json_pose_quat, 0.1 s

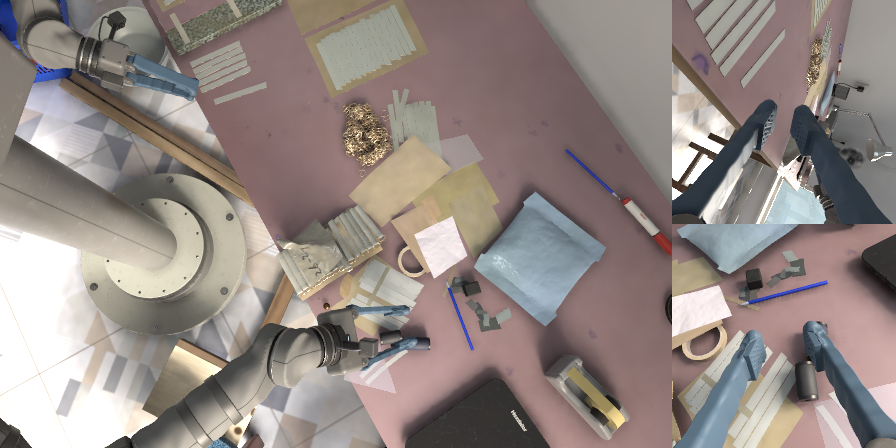R 726 -95 808, 74 33 -58, 41 -91 0, 38. L 237 261 810, 91 4 -41, 41 2 91, 15. Camera 615 -126 1750, -4 19 -98, 98 21 0
{"right": {"position": [0.726, -0.095, 0.808], "rotation": [0.097, -0.870, -0.185, -0.446], "gripper": 0.038}, "left": {"position": [0.237, 0.261, 0.810], "rotation": [0.376, 0.582, 0.605, 0.392], "gripper": 0.015}}

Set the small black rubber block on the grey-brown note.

{"right": {"position": [0.767, -0.053, 0.808], "rotation": [0.095, -0.858, -0.172, -0.474]}, "left": {"position": [0.238, 0.261, 0.810]}}
